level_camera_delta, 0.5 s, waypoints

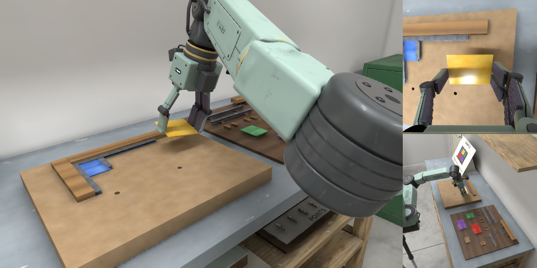R -53 220 582, -32 94 12, 75 17 64, 77. Base. Camera 313, -1 39 92, 100 3 0

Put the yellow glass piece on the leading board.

R429509467497499504491 B500500500
